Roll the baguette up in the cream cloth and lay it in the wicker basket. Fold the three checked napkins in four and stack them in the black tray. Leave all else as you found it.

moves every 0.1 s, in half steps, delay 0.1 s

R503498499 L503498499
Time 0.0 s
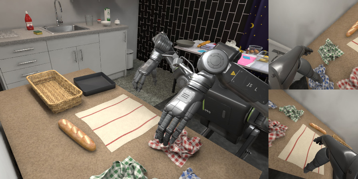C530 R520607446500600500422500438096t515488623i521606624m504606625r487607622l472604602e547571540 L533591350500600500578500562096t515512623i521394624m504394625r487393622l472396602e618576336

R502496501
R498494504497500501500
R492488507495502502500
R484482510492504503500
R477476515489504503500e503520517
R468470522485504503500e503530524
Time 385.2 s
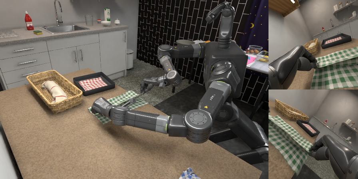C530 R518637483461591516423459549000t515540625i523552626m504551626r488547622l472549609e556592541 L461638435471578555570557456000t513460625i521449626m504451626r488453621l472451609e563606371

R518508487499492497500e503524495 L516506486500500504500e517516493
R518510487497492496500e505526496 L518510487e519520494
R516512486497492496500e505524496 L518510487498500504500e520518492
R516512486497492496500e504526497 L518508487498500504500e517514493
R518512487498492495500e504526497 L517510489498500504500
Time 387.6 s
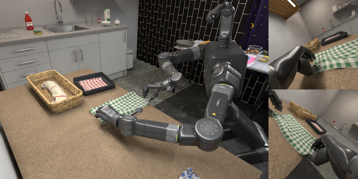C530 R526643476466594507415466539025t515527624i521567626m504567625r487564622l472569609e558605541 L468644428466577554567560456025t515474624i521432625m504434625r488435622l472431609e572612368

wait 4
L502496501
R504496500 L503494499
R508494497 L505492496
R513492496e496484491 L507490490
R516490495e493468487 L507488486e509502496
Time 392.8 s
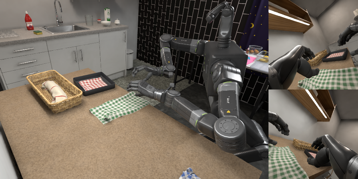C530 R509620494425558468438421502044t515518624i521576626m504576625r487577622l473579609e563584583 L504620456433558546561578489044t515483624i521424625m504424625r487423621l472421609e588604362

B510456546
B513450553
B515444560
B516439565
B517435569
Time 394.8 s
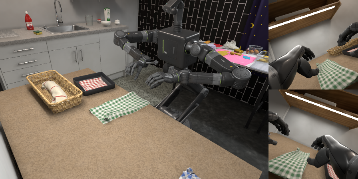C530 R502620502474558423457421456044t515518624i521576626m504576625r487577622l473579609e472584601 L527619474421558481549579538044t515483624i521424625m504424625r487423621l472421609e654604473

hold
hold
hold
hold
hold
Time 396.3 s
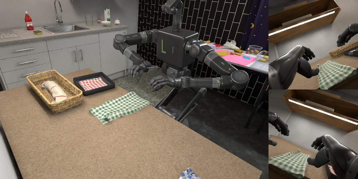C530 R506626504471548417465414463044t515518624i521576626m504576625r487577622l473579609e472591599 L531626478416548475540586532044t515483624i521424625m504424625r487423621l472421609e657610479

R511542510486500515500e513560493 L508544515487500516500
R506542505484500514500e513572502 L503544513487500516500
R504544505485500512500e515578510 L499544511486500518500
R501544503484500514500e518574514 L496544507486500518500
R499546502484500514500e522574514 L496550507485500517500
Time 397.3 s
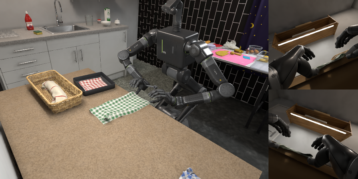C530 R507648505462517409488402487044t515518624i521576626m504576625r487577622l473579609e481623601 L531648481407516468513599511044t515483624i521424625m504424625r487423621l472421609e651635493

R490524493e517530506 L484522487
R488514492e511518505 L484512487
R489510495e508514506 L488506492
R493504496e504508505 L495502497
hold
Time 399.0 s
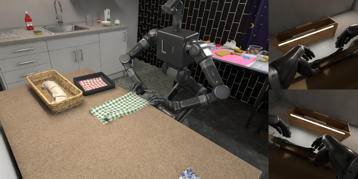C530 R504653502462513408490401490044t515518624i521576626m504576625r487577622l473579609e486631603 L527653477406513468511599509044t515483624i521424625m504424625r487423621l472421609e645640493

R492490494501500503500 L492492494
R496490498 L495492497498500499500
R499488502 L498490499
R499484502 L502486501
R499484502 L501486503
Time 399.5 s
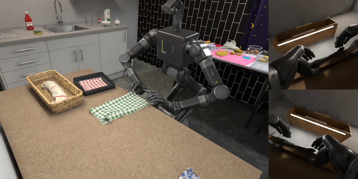C530 R503651500462513409491401489044t515518624i521576626m504576625r487577622l473579609e485630603 L526652476406513468511599508044t515483624i521424625m504424625r487423621l472421609e644640492

R499484502 L501486503
R501488503 L499488502
R501490503 L501490503
hold
hold
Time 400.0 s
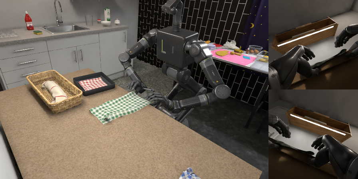C530 R503648500462513409491401489044t515517624i521576626m504576625r487577622l473579609e484628603 L526649476406513468511599508044t515483624i521424625m504424625r487423621l472421609e645639492

hold
Rt500504500i500497500m500498500r500497500l500497500 Lt500497500i500503500m500503500r500503500l500503500
Rt500506500i500494500m500496500r500495500l500495500 Lt500495500i500505500m500505500r500505500l500505500
Rm500496500r500495500l500495500 Lt500495500i500505500m500505500l500506500
R501498503t500504500i500494500m500496500r500495500l500495500 Lt500496500i500505500m500505500r500505500l500505500
Rt500504500i500494500m500496500r500495500l500495500 Lt500496500i500505500m500505500r500505500l500505500
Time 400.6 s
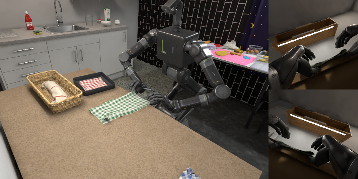C530 R503648500462513409491401489034t515522624i521570626m504572625r487572622l473574609e484628603 L526649476406513468511599508034t515478624i521429625m504429625r487428621l472427609e645639492

Rt500504500i500494500m500496500r500495500l500495500 Lt500496500i500505500m500505500r500505500l500505500
Rt499504500i500494500m500496500r500495500l500495500 Lt500496500i500505500m500505500r500505500l500505500
Rt499504500i500494500m500496501r500495500l500495500 Lt500496500i500505500m500505500r500505500l500505500
Rt499505500i500494500m500496501r500495500l500495500 Lt500496500i500505500m500505500r500505500l501505500
Rt500505500i500494500m500495500r500495500l500495500 Lt500495500i500506500m500506500r500505500l501505500
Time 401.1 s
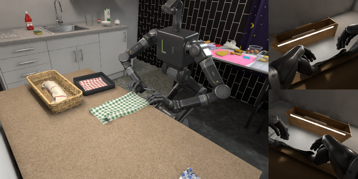C530 R503648501462513409491401489021t515527625i521561626m504566626r487564622l473566609e484628603 L526649476406513468511599508020t515473624i521437626m504437626r487436621l472435609e645639492

Rt500506500i500493500m500494500r500495500l500495500 Lt500495500i500506500m500506500r500505500l500505500
Rt499506500i500493500m500494500r500495500l500495500 Lt500495500i500506500m500506500r500505500l500505500
Rt499507499i500493499m500494499r500495500l500495500 Lt499495500i500506500m500506500r500505500l500505500
Rt499508499i500493498m500494499r500495500l500495500 Lt499494500i500506500m500506500r500505500l500505500
Rt499508499m500494499r500495500l500495500 Lt499494499i500506499m500506499r500505500l500505500
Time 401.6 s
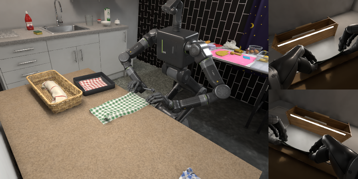C530 R503648501462513409491401489005t516533625i521550626m504557625r487556622l473558609e484628603 L526649476406513468511599508006t516467625i521446626m504446626r487444622l472443609e646639492

Rm500495500r500495500l500495500 Lt499493499i500506498m500506499r500505500l500505500
Rt499508499m500496500r500494500l500495500 Lt499493500r500505500l500505500
R498498499t499509499m500495500l500495500 Lt499496499i500503499m500502499r500505500l500504500
Rt499510499m500495500 Lt500490497i500505498m501504498
Ri500499500m500499500 Lt501483494i499510497m501507497
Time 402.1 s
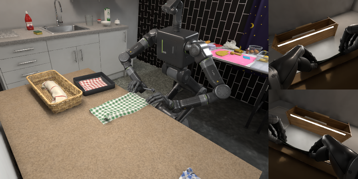C530 R503648501462513409491401489000t515536626i521550626m504550626r487548622l472550609e484629603 L526649476406513468511599508000t516464626i521450625m503450626r487452622l472450609e646639492

Rt500514496i499494498m501498499 Lt501478492i499511496m501508497
Rt501521492i499489496m501496497
Rt501524491i498487495m501494497
Lt501477492i498510496
R497498501 L499500502
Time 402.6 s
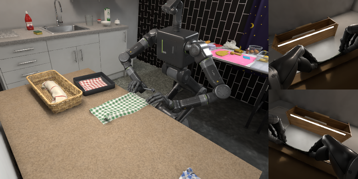C530 R503648501462513409491401489000t515537626i521550626m504549625r487547622l473549609e484629603 L526649476406513468510599508000t516465626i522452625m504451626r487452622l472451609e646639492

R497500501
Rt502524491
R499500502 L501500503
hold
R499502502
L500500504t501483494i500508497m500506497
R501502503 Lt501487496i501505498m500505498
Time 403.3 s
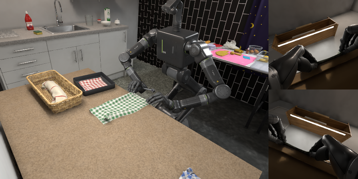C530 R504648501462513409491401490000t515537626i520550626m504549626r487547622l473549609e484629603 L527649476406512468510599508000t515464626i520452625m504451627r487452622l472451609e646639492

hold
R501502503 L501498503t501485495i500506497
Rt502522492i500489496 L503498504t501482495i499507498m501506497
R501500503t502524491i500488495 Lt501480493i499507497m501507496
Rt502521493i499490496 Lt501479493i498508497
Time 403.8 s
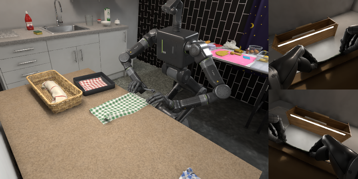C530 R504649501462513409491401490000t515537626i521550626m504549626r487547622l473549609e484629603 L527649477406513468511599508000t516465626i522452625m503450627r487452622l472451609e646639492

Rt501523491i497489495 Lt501478492i498511496m501508496
Rt501524491 Lt501477492
Rt501519494i499491497m500496498
Rt501514496i500493498m500497499
Lt501478492
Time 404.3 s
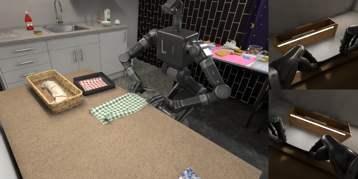C530 R504649501462513409491401490000t515538626i520551626m504549626r487547622l473549609e484629603 L527649477406513468511599508000t515464626i521452625m503450627r487452622l472451609e646639492

Lt502477492
Lt501479493i499509496m501508496
Lt501484495i499506498m501506497
Lt500485495
Lt500486496
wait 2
R501494503501500498500 L499494502503500499500
R501488503502500496500 L499488502
R501480503503500495500 L499480502504498497500
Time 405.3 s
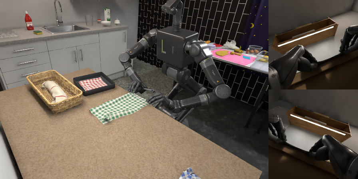C530 R504649501462513409491401489000t515537626i521550626m504550626r487547622l473549609e484629603 L527649477406513468511599509000t515465626i521452625m503450627r487452622l472451609e646638492

R501474503503500495500e487482503 L501474503505498496500
R498472504505500494500 L499470502506500492500
R499470502508500493500 L500468500507500490500
R497468501509500491500 L498468499507500490500
R498468499509500491500 L496468498507500490500
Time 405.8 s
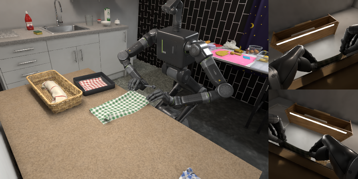C530 R504644501463519409486402485000t515537626i521550626m504549626r487547622l473549609e481625605 L527644476407519468516598513000t515465626i521451625m503450627r487453622l472451609e649636491

R495468497509500491500 L495466497507500490500
R495470497509500491500 L495468497507500490500
R493472496506500492500 L496470495506500492500
R495476497505500494500e489478499 L495476497506500492500
R495482497505500496500 L496482498
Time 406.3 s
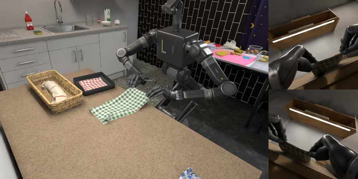C530 R503637500464529411479405478000t515537626i521550626m504550626r487547622l473549609e478621606 L526637475409529470524595520000t515464626i521451625m503450627r487453622l472451609e651632489

R497486501504500497500 L497486501502500496500
R497492501
L499494502
hold
hold
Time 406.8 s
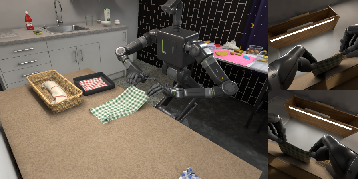C530 R502635499465532412477406475000t515537626i521550626m504550626r487547622l473549609e476618606 L525635475410532471526594522000t515464626i521451625m503450627r487453622l472451609e652631489

hold
Le503510508
Le504530531
Le507550553
Le502558566
Le497560571
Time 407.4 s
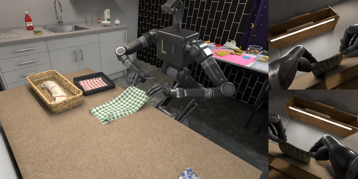C530 R502635499465532412477406475000t515537626i521550626m504550626r487547622l473549609e476618606 L525635475410532471526594522000t515464626i521451625m503450627r487453622l472451609e652636494

Le492558572
Le487554570
Le484546562
Le484536553
Le484528544
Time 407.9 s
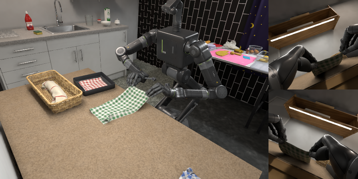C530 R502635499465532412477406475000t515537626i521550626m504550626r487547622l473549609e476619606 L525635475410532471526594522000t515464626i521451625m503450627r487453622l472451609e650649511

Le486522536
R497494501501500498500 L497494501501500498500
R493486496505500496500 L493484496505500496500
R487472491508500493500 L487470491506500492500
R480462487510500489500 L480460487507500490500e420544551
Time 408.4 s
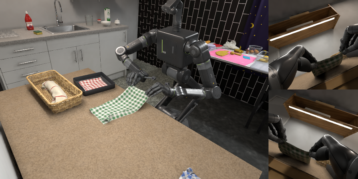C530 R501633499466534413475407473000t515537626i521550626m504550626r487547622l473549609e476618606 L524633474411534471528593524000t515464626i521451625m503450627r487453622l472451609e646655519

R474450485513500489500 L474450485509500487500e395544547
R471446483514498487500 L473446482513500484500e385534527
R472442481516498486500t501515495 L472444479514498482500t501485495e395516494
R472440481516500486500 L472442479514498482500t501486496e408502469
R474438480516500486500 L472440481513500484500t501484495i500507497e419490447
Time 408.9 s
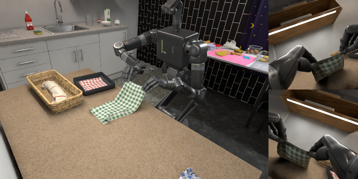C530 R494622494471548417466414463000t515537626i521551626m504550626r487547622l473549609e472608607 L518622469416548475539586532000t515464626i521451625m503450627r487453622l472451609e622664527

R472440481516500486500 L473440482513500484500t501485495e433480430
R471440483516500486500 L473440482514500482500e437470421
R472438484514500485500t501514496 L473440482514498482500t500486496i499505498
R472438484514500485500t501516495i500492497m500496498e496432495 L472440484513500484500
R472440484514500485500t501518494i500491497e498430495 L472440484513500484500
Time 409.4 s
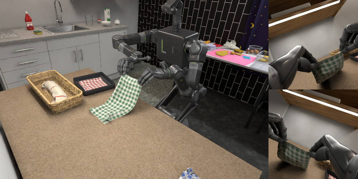C530 R488608489478561424455425452000t515537626i521550626m504550626r487547622l473549609e469593606 L511609464423562481550575542000t515465626i521452625m503450627r487453622l472451609e604658511

R472438484514500487500t501516495i499492497 L472438484510500485500
R472436484513500489500t501518494i499492497 L472436484509500487500t501485495i499506498
R471434483512502490500t501519493i498490496m501495497 L471436483508500488500t500485496i499505498
R468432484511502492500t501517494i499490496e509440491 L469434482510502489500
R470432484509500491500t501515495i499491497m500496498e512434495 L469432482508502488500
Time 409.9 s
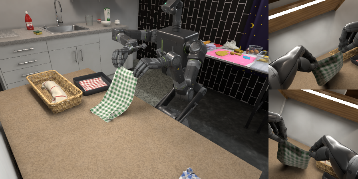C530 R481594485484572432448436444000t515538626i521551626m504549626r487547622l473549609e469577605 L504595460431571488559565548000t515464626i521451625m503450627r487453622l472451609e588645495

R469432486509500491500t501517494i499490496m500496498e514436494 L470432484508500488500t501485495i499508497
R469432486510502489500t501519494i498489496e516446490 L470432484507500490500t501486495
R470434489510502489500t502520493i498488496m501495498e517452489 L471434487507500490500t500487496
R471438490512500490500t502522492i498487495m501494497 L471436490507500490500t501486496i500508497
R473438495511500492500 L474438493508500488500t501487496
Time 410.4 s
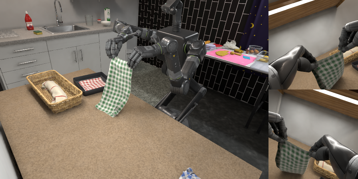C530 R474579480490578439443445439000t515539626i521551626m504550626r487547622l473549609e473563603 L496579456438578494565555552000t515464626i521451625m503451627r487453622l472451609e575627485

R478442500509502491500 L479442498508500488500
R483448503509502491500t502520493i500488496 L483448503508500488500t500485495
R484452510509502491500t502515495i500491497m500496498 L486452506507502490500t500483495i498509497m501506497
R485454517t501513496i500492497 L485454512505502494500t500487496i499507497
R482456527504502497500e504478513 L482456522504502497500
